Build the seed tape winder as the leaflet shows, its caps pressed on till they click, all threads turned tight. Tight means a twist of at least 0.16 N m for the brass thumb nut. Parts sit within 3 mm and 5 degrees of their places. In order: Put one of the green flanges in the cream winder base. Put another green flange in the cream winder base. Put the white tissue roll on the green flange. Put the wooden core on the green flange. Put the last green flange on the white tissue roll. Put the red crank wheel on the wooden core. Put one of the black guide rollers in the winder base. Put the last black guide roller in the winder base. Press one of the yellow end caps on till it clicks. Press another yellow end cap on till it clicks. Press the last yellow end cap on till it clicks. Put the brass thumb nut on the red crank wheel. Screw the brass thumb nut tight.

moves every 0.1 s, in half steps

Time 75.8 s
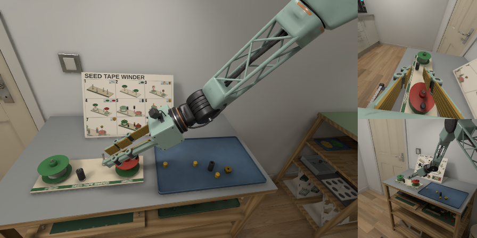C535 R460613348417553482479499598042e596474334

R607478515498504497500
R609490516500504496500
R609496516500504496500
R609500516498504497500
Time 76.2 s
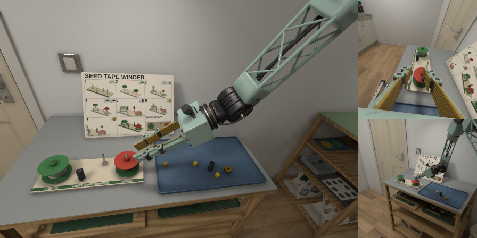C535 R484609352417554487484499599042e607462337

R611502515498504497500
R609502516500504496500
R612502517500504496500
R611504518498504497500
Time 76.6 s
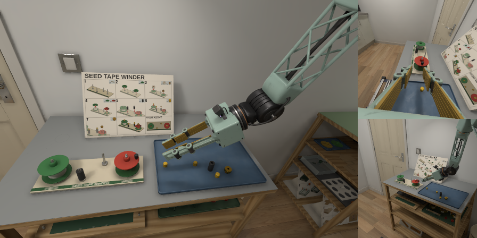C535 R508609356416554491489499599042e617454341

R609508516498504497500
R608514517498504497500
R608520517498506497500
R608526517498506497500
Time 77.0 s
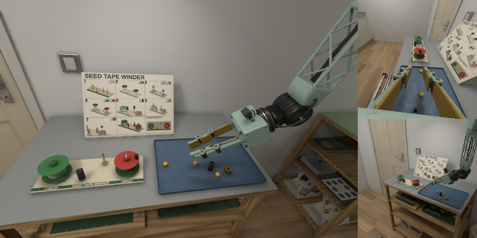C535 R532612360417555495494500600042e625451348

R604530515501504497500
R595532516501504497500
R570530510499504498500
R544524506
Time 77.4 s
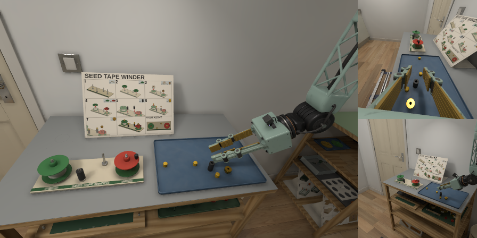C535 R552618363417555499498500600042e630453357

R519514504
R506506501
hold
hold
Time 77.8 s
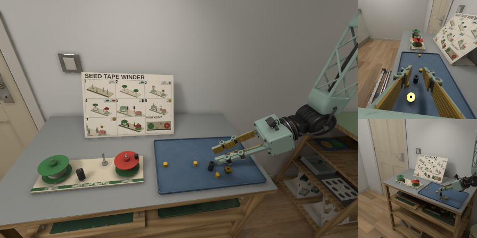C535 R554620363417556498498500600042e630455360

R491516501
R481534500499500498500
R479546501
R488542500
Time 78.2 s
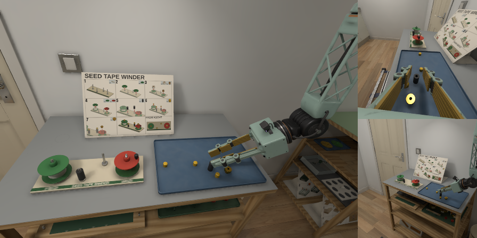C535 R551626364417556498498501600042e625460362

R496538500
R499530498
R502516499
hold
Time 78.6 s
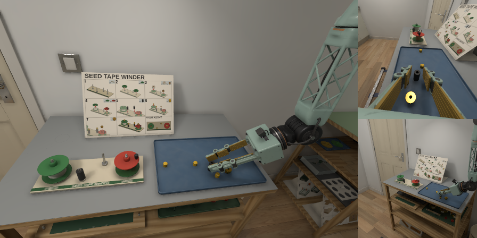C535 R551632364417556498498501600042e621466365

hold
R500500500500500500460
R500500500500500500460
R500500500500500500460
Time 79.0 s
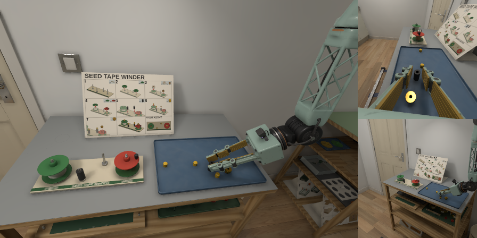C535 R551632364417556498498500600029e621466365

R499500498500500500465
hold
hold
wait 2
R490482499
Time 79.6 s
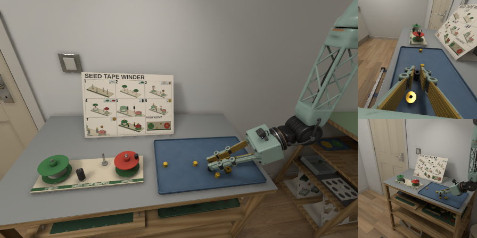C535 R551632363417556498498500600020e621466365

R474464500
R447452498
R420448501
R405448499
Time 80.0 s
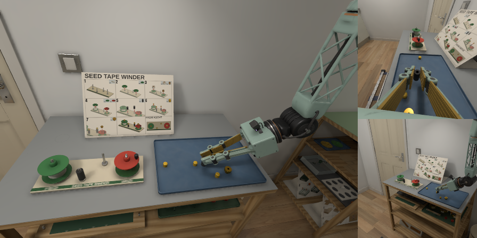C535 R540623363417556497497501600020e622459356

R403446500
R402446498
R402446498
R400448499
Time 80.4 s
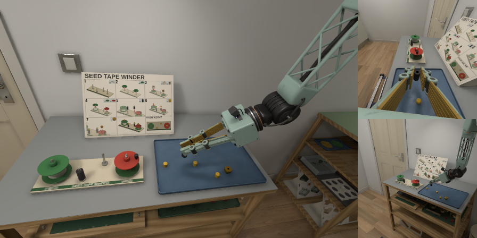C535 R518612363418557497497501600020e621452344

R398450500
R397460498
R395472498
R390488498
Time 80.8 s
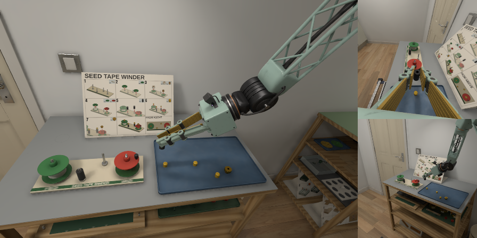C535 R496603362418557497497501600020e616452336

R387500498
R389512497502502503500
R390516498
R390518498
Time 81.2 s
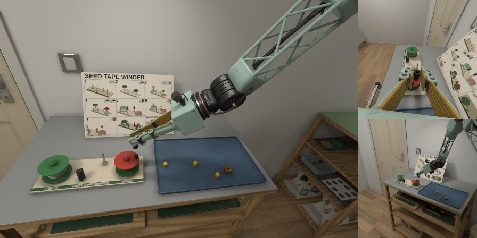C535 R472605362418558497497501600020e605462334

R390518498
R395520498
R405522499
R432526498
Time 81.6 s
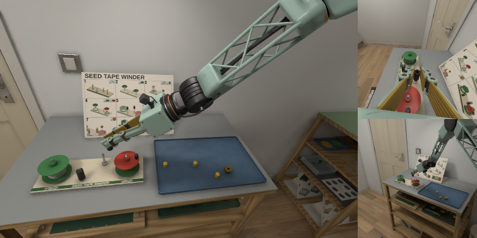C535 R449609361418558497497501600020e594475332

R463528497
R487518501
R497508502
hold
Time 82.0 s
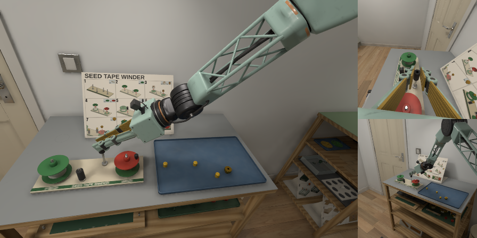C535 R444613361417556498498500600020e590480332

hold
R500502500
R500506500
R503510501
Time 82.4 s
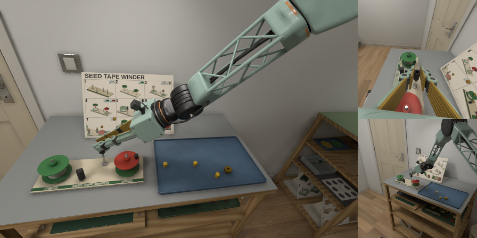C535 R444614361417556498498500600020e590480332

R503510501
R500510500
R500512500
R500510500
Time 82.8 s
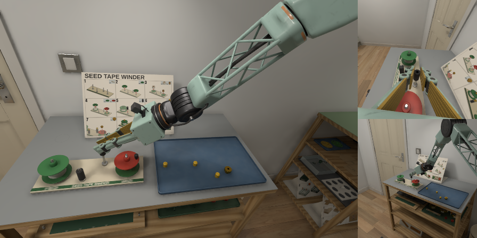C535 R444616361417556498498500600020e589482332

R500506500
hold
hold
hold
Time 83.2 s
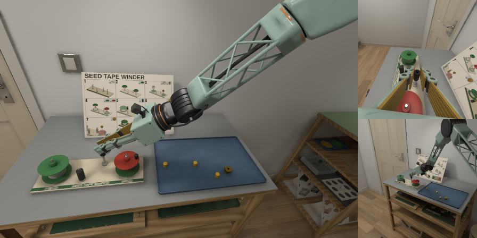C535 R444617361417556498498500600020e589482333

R500514500
R500532500
R500546500
R500544500
